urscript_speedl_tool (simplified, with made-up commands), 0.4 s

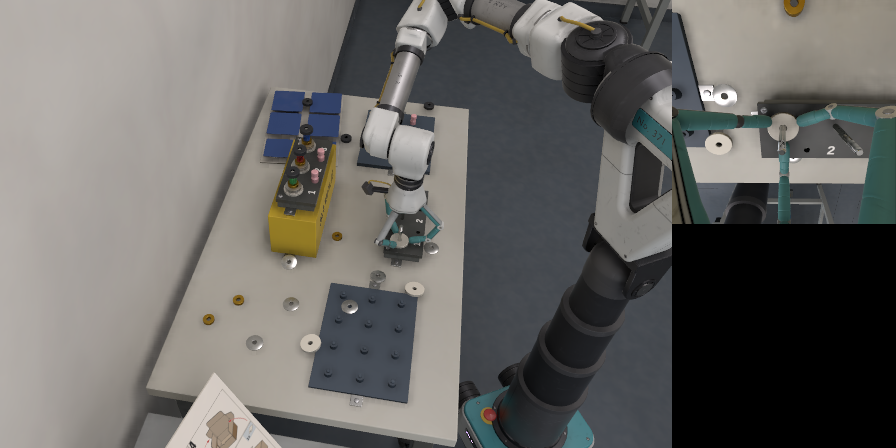R 161 1052 895, 0 100 -1, 64 0 77, 37, tips 0 -24 165, 22 13 167, -22 13 167. Base. Camera 1063, 1 74 67, 100 -2 0

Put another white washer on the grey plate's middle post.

speedl(in_tool([0.001, 0.000, -0.020, 0.00, 0.00, 0.00]), a=5)
rq_move(192)
set_thumb([0.000, -0.003, 0.001])
set_index([0.002, 0.002, 0.000])
set_middle([-0.002, 0.002, 0.000])
set_base([0.000, 0.000, 0.000])
